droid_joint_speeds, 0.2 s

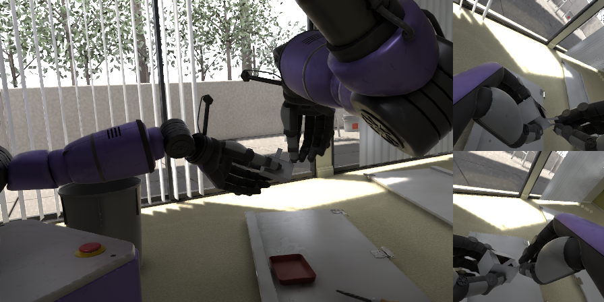R joints 67 28 -43 97 23 -69 45, 975 -201 324, 10 15 -98, 99 2 11, 0, tips 26 73 217, 36 91 220, 7 88 218, -22 88 213, -49 92 191. L joints 46 -1 -41 85 -21 -45 134, 949 -124 280, 53 -79 -31, -69 -62 38, 54, tips 26 -41 217, 36 -121 220, 7 -121 219, -22 -116 213, -48 -119 191. Torso joints 11. Camera -57 -600 505, 84 53 -15, 53 -85 -6

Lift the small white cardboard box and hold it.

[-0.02, 0.04, 0.19, -0.16, 0.51, 0.14, -0.11, 1.00, 0.000, 0.000, 0.000, 0.001, -0.005, 0.000, 0.000, 0.000, 0.000, 0.000, 0.000, 0.000, 0.000, 0.000, 0.000, 0.00, 0.00, 0.00, 0.00, 0.00, 0.00, 0.00, 0.76, 0.000, 0.000, 0.000, 0.000, 0.000, 0.000, 0.000, 0.000, 0.000, 0.000, 0.000, 0.000, 0.000, 0.000, 0.000, 0.000]
